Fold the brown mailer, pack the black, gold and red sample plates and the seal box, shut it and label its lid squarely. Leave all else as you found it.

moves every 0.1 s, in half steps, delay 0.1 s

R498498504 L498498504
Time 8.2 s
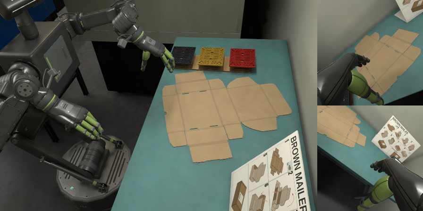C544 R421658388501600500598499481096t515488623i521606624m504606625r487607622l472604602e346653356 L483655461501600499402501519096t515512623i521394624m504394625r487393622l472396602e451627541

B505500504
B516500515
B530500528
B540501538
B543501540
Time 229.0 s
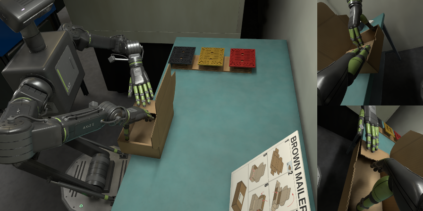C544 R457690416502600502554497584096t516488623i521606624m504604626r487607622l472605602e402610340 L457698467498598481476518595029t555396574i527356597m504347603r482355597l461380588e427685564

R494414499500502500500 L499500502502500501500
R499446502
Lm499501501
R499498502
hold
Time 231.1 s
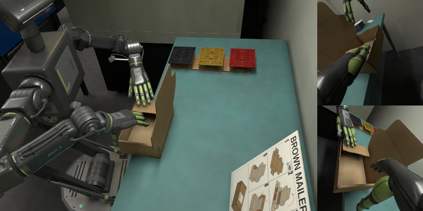C544 R456672393506599510570488570096t516488623i521606624m504606626r487607622l472605602e376639329 L457698467497598481476518595029t555396574i527356597m504346602r482355597l461380588e427685564

R502508526508488502500e530574507
R506506535504486500500e545568513
R505504544503482499500e555564517
R507500550501478498500e562552520 Lm500502502
R507498554501476498500e566542525
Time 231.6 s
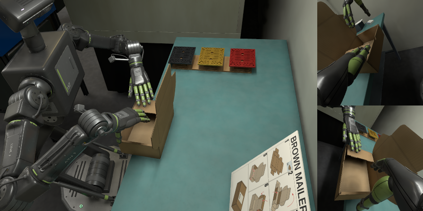C544 R457674400504598517562484577096t516488623i521606624m504606626r487607622l472605602e385658332 L457698467497598481476518595029t555396574i527356597m504346601r482355597l461380588e427685564

R505492553497478496500e565532527
R504492550495478497500e563522526
R502490547493478496500e561514527
R500490541493482496500e553508525
R499490536493484496500e546504523 Lm500502503
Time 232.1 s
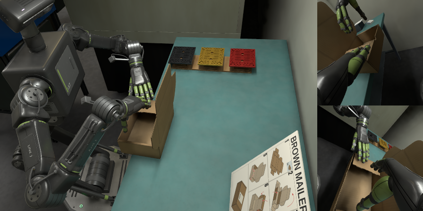C544 R458674413502599515544486589096t516488623i521606624m504606626r487607622l472605602e403666339 L457698467497598481476518595029t555396574i527356597m504346601r482355597l461380588e428685564

R498490529495486497500e538500519
R499492522495490497500e527496513
R499496513496494498500 Lm499502502
R499496506 Lm499501501
hold
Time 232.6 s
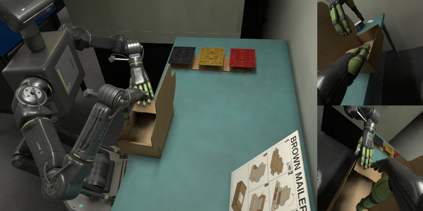C544 R459672420503599510533490594096t516488623i521606624m504606626r487607622l472605602e412666343 L457698467497598481476518595029t555396574i527356597m505346602r482355597l461380588e427685564

Lm500502502
hold
Lm500503503
hold
R501502503
R522524510
R542546519
R546552521
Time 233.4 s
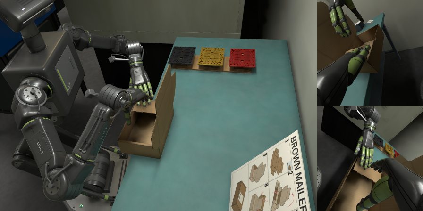C544 R461674421503599510533490594096t516488623i521606624m504606626r487607622l472605602e413668344 L457698467497598481476518595029t555396574i527356597m504347602r482355597l461379588e427685564

R536548518499500497500
R522540514 Lm499503503
R510534510
R506530510
R505528512 L501498507m500503504
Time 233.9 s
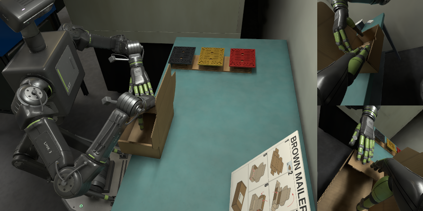C544 R470687425504599510533490594096t516488623i521606624m504606626r487607622l472605602e416674349 L457698467497598481476518595029t555396574i527356597m504347602r482355597l461379588e427685564

R502518508 L513486539
L529474568501502498500m500499499
L549490573503508495500m500498497
L563518560507512492500m500497497
Rm500499500 L563540539507510492500
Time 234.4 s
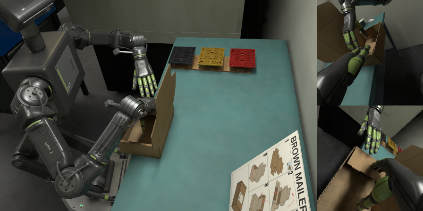C544 R470691427504599510533489594096t516488623i521606624m504607625r487607622l472605602e415676350 L463695479499598482479517596028t555396574i527356597m504348604r482355597l461379588e425680570

L556552519506508494500
L540556494
Rm499498500 L523552474
L507534463
R496502498 L495512463
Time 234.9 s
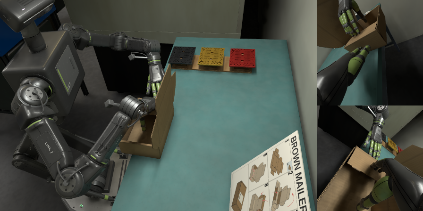C544 R471691427504599510533489594096t515488623i521606624m504607625r487607622l472605602e415676350 L477709482501599486485514598029t555396574i527356597m504346602r482355597l461379588e426683566

R490510497 L493500476
R484520496 Lm501501501
R485530498
R492536502m502500501
R496538507 Lm500499498
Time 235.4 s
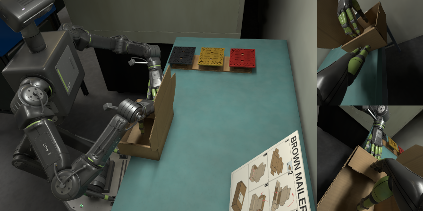C544 R469694426505599511533488594096t515488623i521606624m502607624r487607622l472605602e412677349 L476711477502599486485514598028t555396574i526357597m504348603r482355597l461379588e428685563

R499532513m502500501
R502530517
R503528520m500501500
R501516514m499500500 Li501500499
hold
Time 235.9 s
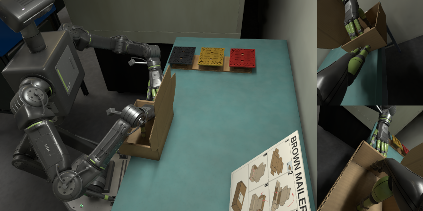C544 R469703429504599510533489594096t515488623i521604625m505605626r487607622l472605602e411681351 L476711477502599486485514598029t555396574i526357597m504347602r482355597l461379588e428685563

Ri500503499m499502499 Lm501499500
Ri500504499m500503499 Li502499498
R500502504 Lm501498498
R500504509500502500500i501505498m500504499 L498500492501504498500i502498498
R500506516 L496500486i502497498m502498497
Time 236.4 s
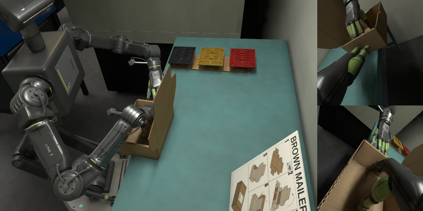C544 R469704429504599510533489594096t515488623i521603625m504605625r487607622l472605602e411681351 L476711477502599486485514598028t555396574i526358597m504348604r482355597l461379588e428685563

R500506521497502501500 L495500484502506501500m502497496
R503506524i501509496m500507499 L495502481i503497497m502496494
R503508527498500504500i501512495m500510499r500504499 Li504497497m503495493l500501500
R505508528i501515494m500514498 L493504480i504497496m504494491
R504508530i501518493m500517497r500508498 Li505495495m504493489l499497497
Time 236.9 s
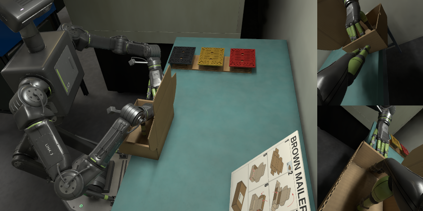C544 R470704431505599511536488593093t515488623i521596627m504597626r487601623l472605602e412682352 L477710476502599484486516598024t555396574i524361602m502352608r482355597l461380589e428685562

R504506530i501521492m500520497r500510497 L491506479i506494493m505492488
R502502529i501522491m500522496r500511497 Li507492491m506491487
R502500526i501524490m500523495r501512496 Li508491489m507492490l500501500
R502500526i502524489m501524494r501513496 L487506477i509489488m507491490l500501500
Ri502523489m501524493r501512496 Li509488487m508490489
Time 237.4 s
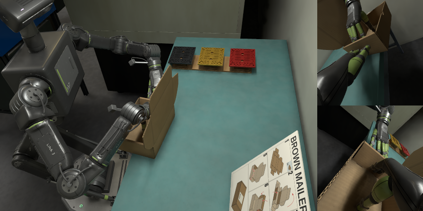C544 R470703433505599511537488592096t515488623i520600626m503599627r487603623l472605602e413683353 L477710476503598483484517597022t555396574i521365605m502353606r482355597l460379588e427686563

R499506518m502522493r500509497 Li510487486m508490488l499496495
R498510512i501513493r500506498 L486502481i511487484m508491491
R497512510i501512494m502520493 Li512486482m508490489
R501510510m502519493r500504499 L490500481i512486481m509492491l500498497
R516506513496494503500i501509496r500502499 L502498483504508500500i513487481l500501501
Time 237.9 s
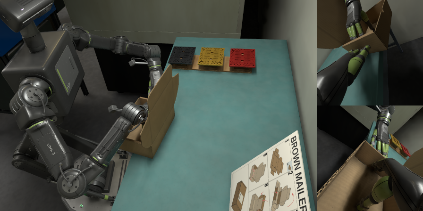C544 R470704433505599511536488592096t515488623i521610622m503607626r488611620l472605602e413683353 L477711476502599484483516597026t555396574i522361602m503349602r482355597l460379588e428686562

R532504516496492503500i501507496 L516496484504506500500i513488481m508494493l500498497
R546502521496490503500t499500500i501506497r499500500 L527494485504506497500i514487479m508494493
R552502522495490502500i500505498m502516494r499500500 L533494486502504496500i515489481
R554502523495490502500i500503499r499500500 L533494486501504498500
R554504523496490503500i500502499r499499500 L531492485501504498500i515490481m506496494
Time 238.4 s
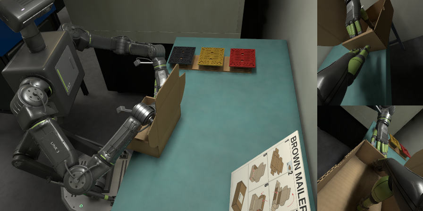C544 R479705433505599512532487594096t516488623i522611622m504607625r488610621l472605602e418683357 L485712478502599486479514597030t555396574i524358599m506345599r482355597l461379588e430685560

R553504525496490503500i499502499m501517495 L531492485501504498500i515490481m504496495
R547504522495490502500i499501499 L528492486501504498500
R528502507m499518495r499500501 L516492493i515493486m503497496
R505502491t498501500i499501499r499499501 L503492499i515491482m502499499
R495500493i500499500r500498501 L495490497i513495488
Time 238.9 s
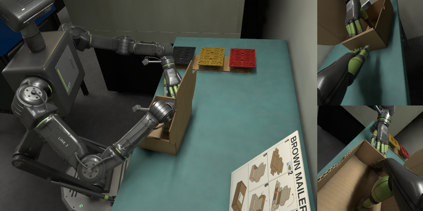C544 R492704434504599512526487596096t515488623i521608623m506607625r487609621l472605602e427681365 L495712480502599486474514595031t555396574i527356597m508343598r482355597l461379588e434684557

R496496500t500499500i500499501m497511496 Li510496489
Rt501500500m498508497 Li504496490m500500501
Rt501500500m498506497 Li502496491m499500500
Rm498504498 L496496495501504498500i500497492
Rm498503498 Li499497493
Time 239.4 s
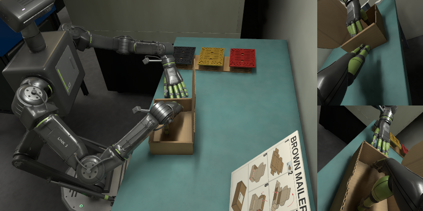C544 R491705432503599510526489596096t515487623i521606624m504614624r487607622l472605602e427681364 L495711480503599486476514596032t555396574i537353591m506345600r482355597l461379588e434683557

Rm499503499 Li499498493m501500499
Rm499502499 Li500497493m501500499
R500496504m500501500 L496498495i499498496m502499499l500501501
Rm500501500 Li498499498l499498497
Rm500500501 Li498500500m502499499
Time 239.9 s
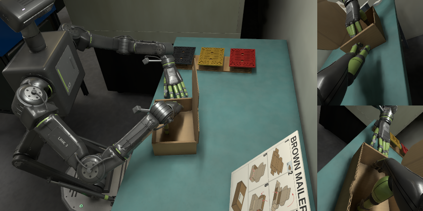C544 R491705432503599510526489596096t515488623i521606624m503611624r487607622l472605602e427680364 L495711480503599486477514596032t555396574i534351585m504346601r482355597l461380588e434683557

Li497500502m502498498
Rm501499500 Li496501503m502499498
Li496501505m502498497
Rm501499499 Li496502505m502499499l500498497
Rm501500500 Li497502505m502498497
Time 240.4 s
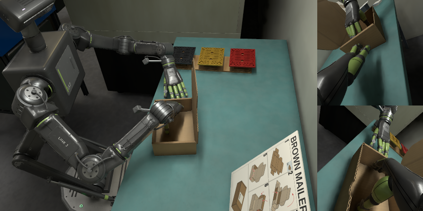C544 R491705432503599510526489596096t515488623i521606624m503608625r487607622l472605602e427680364 L495711479503599486477514596031t555396574i530352588m504347603r482355597l460379588e434683557

Li498502504m502498496
Rm501501500 Li499503505
Li500503504
Lm501497495
Li500501501m501497495
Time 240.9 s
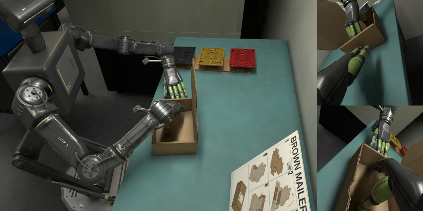C544 R491705433503599510526489596096t515488623i521606624m504607625r487607622l472605602e427680364 L495711479503599486478514596029t555396574i527356596m505348604r482355597l461380588e434683557

Lm500497494
Lm500496493
Lm500495492
Rm501501500 Lm500495490
Lm500494489
Rm501501500 Lm500493488
Lm500497493
Lm500497493
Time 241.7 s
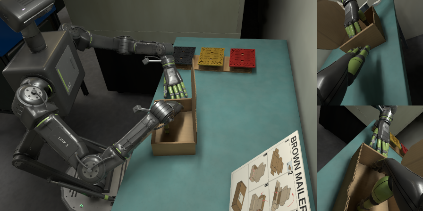C544 R491705432503599510526489596096t515488623i521606624m504605626r487607622l472605602e427680364 L495711480503599486478514596030t555396574i527357597m505345597r482355597l461380588e434683557

Lm500497495
Rm500503499 Lm500497498
Lm500498499
Lm501498499
Lm501499500
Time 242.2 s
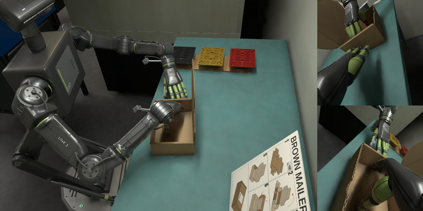C544 R491705432503599510526489596096t515488623i521606624m504605626r487607622l472605602e427680364 L495711479503599486478514596031t555396574i527357597m504344595r482355597l461379588e434683557

Rm501504499 Lm501499500
Lm501499500
Lm501499500
Lm501500501
Rm501504499
hold
Lm501500501
Rm501505499 Lm501501502
Lm501502503
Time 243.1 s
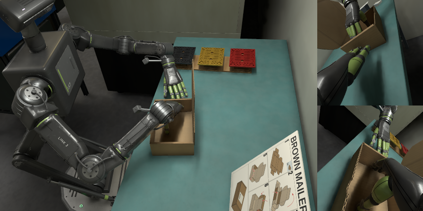C544 R491705432503599510526489596096t515488623i521606624m504606625r487607622l472605602e427680364 L495711479503599486478515596030t555396574i527357597m504344598r482355597l461379588e434683557

Lm501503504
hold
Lm501502502
Lm501500500l500501501
Rm500502499 Lm501500500l499498497
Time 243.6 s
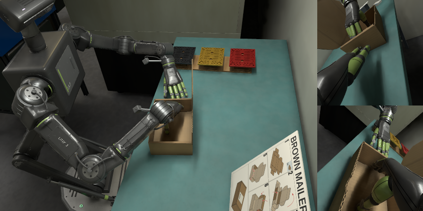C544 R491705433503599510526490596096t515488623i521606624m505608625r487607622l472605602e427680364 L495711479503599486478514596029t555396574i527357597m504347603r482355597l461379588e434683557

Rm500501500
hold
Rm499501500 Lm501499499
hold
Ll500498497
Rm499500500 Lm501499498
hold
Lm501498498
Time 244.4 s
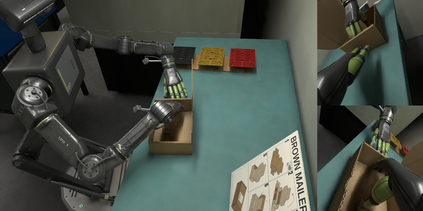C544 R491705433503599510526489596096t515488623i521606624m504607625r487607622l472605602e427680364 L495711479503599486478514596029t555396574i527357597m504348603r482355597l461380588e434683557

Lm501498498
Rm501500500
Lm501499499
Lm501498497
hold
Lm500499498
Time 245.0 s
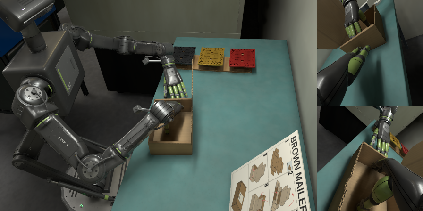C544 R491705433503599510526489596096t515488623i521606624m504606626r487607622l472605602e427680364 L495711479503599486478514596029t555396574i527357597m505347603r482355597l461380588e434683557

Lm500498498
Lm500498498
Rm500501499
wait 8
Rm501502500 Lm500499497
hold
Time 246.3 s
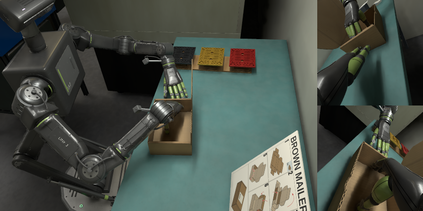C544 R491705433503599510526489596096t515488623i521606624m504606625r487607622l472605602e427680364 L495711479503599486478514596029t555396574i527357597m504347602r482355597l461380588e434683557

hold
Lm500497496
Rm500501500 Lm500496495
Lm500496496
Lm500496496
hold
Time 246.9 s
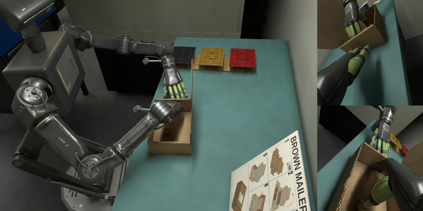C544 R491705433503599510526489596096t515488623i521606624m504606625r487607622l472605602e427680364 L495711479503599486478514596030t555396574i527357597m504345599r482355597l461380588e434683557

Lm501499499
Lm501499500
Lm501500501
Lm501502503
Lm501500500
Lm501500501
hold
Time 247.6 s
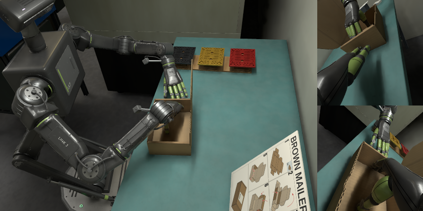C544 R491705433503599510526489596096t515488623i521606624m504606625r487607622l472605602e427680364 L495711479503599486478514596029t555396574i527357597m504346602r482355597l461379588e434683557

hold
Lm501500500
Lm501500500
Lm501499499
Lm501499498
hold
Lm500498496
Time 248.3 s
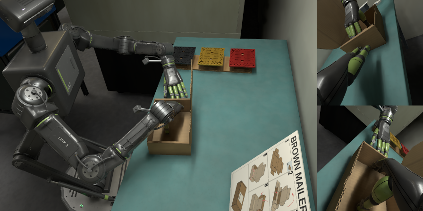C544 R491705433503599510526489596096t515488623i521606624m504607625r487607622l472605602e427680364 L495711479503599486478514596028t555396574i527357597m505348604r482355597l461379588e434683557

Lm499497496
Lm499497496
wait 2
R495498504500502500500 L501498498500504500500
R493498508500506500500m500500499 L505498496500508500500
R492498507500510500500 L507498495500510500500m500498497
R492498507500512500500 L509498496500512500500m500497496
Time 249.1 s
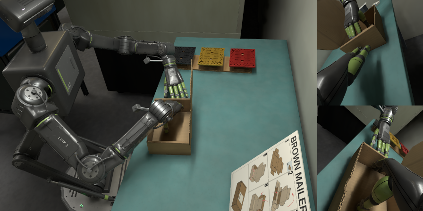C544 R491705433503599510529489595096t515488623i521606624m504605625r487607622l472605602e427681364 L496711479502599486481514597027t555396574i527357597m504350606r482355597l461379588e435683556

R490498506500512500500m500503500 L510500499500512500500m500496495
R490498506500512500500 L510500499501512498500m500495494l500501500
R490498506500512500500m501504500 L510500499503514499500m501495493
R490498506500510500500m501504499 L510498499502514501500m501495493l499497497
R490500497500506500500m501505499 L507498504m501495492
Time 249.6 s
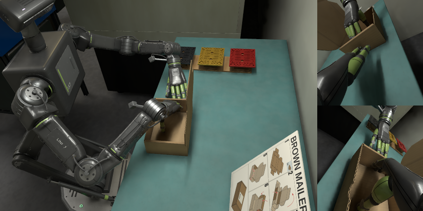C544 R489705434505599509540490591096t515488623i521605624m503605626r487607622l472605602e425682362 L499711479501599486493514599027t555396574i527357597m504350606r482355597l461382591e439681552

R491500491 L503498511m501495492
R495498493m501503500 Lm500495491l500501500
R497496496m500499500 L499498506m500498496l501500500
R498498499m500497500 L499498502m499499498l500501500
Lm499501502l499497496
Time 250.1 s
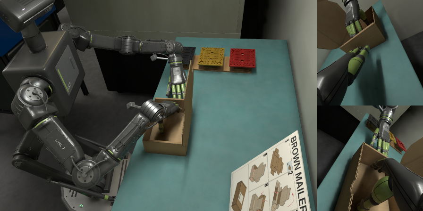C544 R488705433505599509542489590096t515488623i521606624m504608625r487607622l472605602e423682361 L500711481500599486495514599030t555396574i527357597m505345599r482355597l461380589e440681551

hold
hold
L496498503
R496498498 L495496504
hold
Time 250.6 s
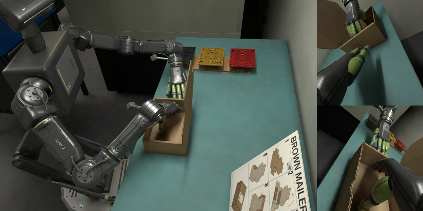C544 R488705433505599509542490590096t515488623i521606624m504606625r487607622l472605602e423682361 L500711481500599486495514599029t555396574i527357597m504346602r482355597l460380589e440680551

L497498501
hold
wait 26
R498474492t500506501i500495501m500495500r501496500l500497501 L499496506
R496450486t500517501i500484501m500487500r501488500l501491505 L501492514
R496440491498498499500t500516501i500485501m500487500 L502488522
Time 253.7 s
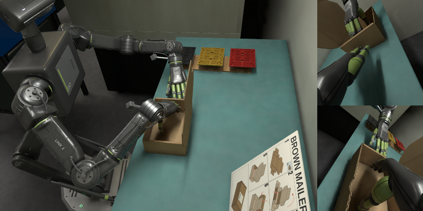C544 R488701432505599509542489590096t515491624i521602625m504603625r488604622l472602603e423681360 L500710482500599486495514599029t555396574i527357597m504346602r482355597l460380589e440680552

R499444502497496501500t500513500i500488500m500487500r500489500 L500484525
R504446518497492501500m500488500r500489500l500490503 L497478530
R507450533497490501500t500506500i500495500m500495500r500489500l500490502 L495474534
R507458538496490503500i500496500m500495500r500496500l500494501 L496474532
R507464538496492503500t500511500i500496500m500499500r500497500l499499499 L497478526
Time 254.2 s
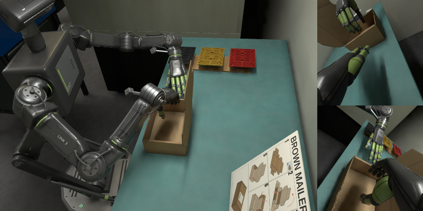C544 R489687436504600508536492593061t515509624i521585625m504586625r488585622l473584610e430675363 L500706490501599486495514599029t555396574i527357597m504346602r482355597l460380589e438678556

R507478538498494499500t500501500i500498500m500498500l499503498 L496486516
R506492535l499503499 L497492505
R502498522l499503498 L497496501
R499498506500500500500l499503498
Rl499503498
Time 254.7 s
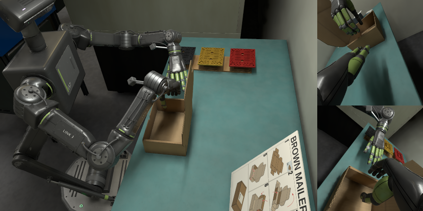C544 R490684444503600506533493594057t515511624i521583625m504584625r488584622l473582611e437672370 L499703493500599486495514599029t555396574i527357597m504346602r482355597l460380589e438677558

Rl499503498
R498502499l499504498
R498514499l499504498
R498528499l499504498
R496532498
R496528498
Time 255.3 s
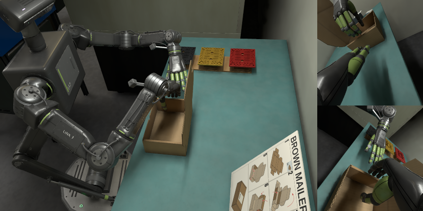C544 R490687444503600506533493594057t515511624i521583625m504584625r488584622l473582611e436673370 L499703493500599486495514599029t555396574i527357597m504346602r482355597l460380589e438677558

R496528498l499503498
R497534496m500500502l499503498
R497534496m500500503l499503498
Ri500501500m500501504l499504498
Rl499504498
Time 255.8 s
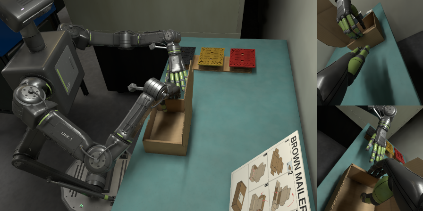C544 R491689444506599510532489594056t515511624i521582625m504582622r488583622l473582611e434676370 L499703493501599486495514599029t555396574i527357597m504346602r482355597l460380589e438677558

Rm500502505l499504498
hold
Rm499503506
Ri500501500
Rm499504506
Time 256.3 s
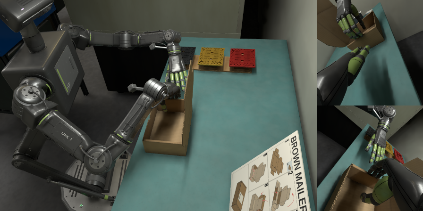C544 R491689444506599510532488594056t515511624i521583625m504581623r488583622l473582611e434676369 L499703493501599486495514599029t555396574i527357597m504346602r482355597l460380589e438677558

Rt500498500i500502500m500506505r500502500
R498514495t500486500i500513500m500521504r500514500l499515495
R498486495t500477499i500520500m500531502r500520500l499521492
R492464482494506506500m499532499
R482444463499516502500i500509498m500514496r500510499l499510495
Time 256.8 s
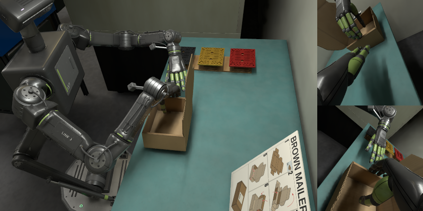C544 R490688443504600508532491594086t515498625i521597626m504600628r488596622l473594607e435675370 L499703493500599486495514599029t555396574i527357597m504346602r482355597l460380589e438677558

R466446438503524499500m500498498
R457456417504530497500m500492500
R455462407506534497500m500494500
R460464407506536497500e424480422
R471476436504526500500
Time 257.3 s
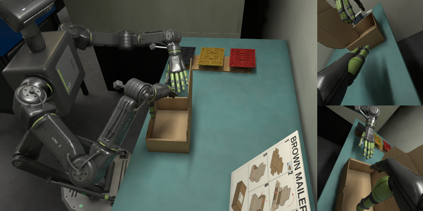C544 R482676426508599510553488584096t515488623i521602626m504607625r488606621l472604602e424671354 L499703493500599486495514599029t555396574i527357597m504346602r482355597l460380589e438677558

R487488474502510501500
hold
hold
hold
hold
